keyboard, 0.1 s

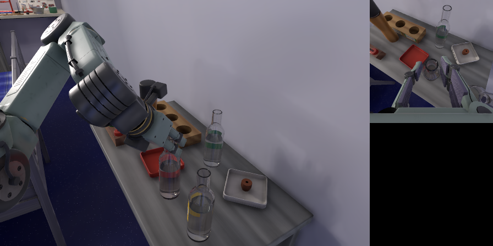R -28 334 462, 33 74 58, 87 0 -50, 42. Base. Camera 1321, 2 52 85, 100 -3 0

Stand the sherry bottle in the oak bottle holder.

> x40
